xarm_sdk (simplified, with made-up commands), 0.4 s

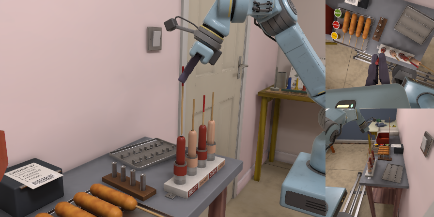R 376 501 292, 45 25 -86, 48 -88 0, 3. Base. Camera 36 1100 386, 54 -81 -24, -83 -56 1
arm.set_servo_cartesian([375.8, 501.3, 291.9, 179.9, -30.8, 29.0])
arm.set_gripper_position(39)
base.move(0.0, 0.0, 0.0)

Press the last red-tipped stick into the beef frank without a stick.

arm.set_servo_cartesian([375.9, 501.2, 252.9, 179.8, -30.8, 29.0])
arm.set_gripper_position(0)
base.move(0.0, 0.1, 0.0)
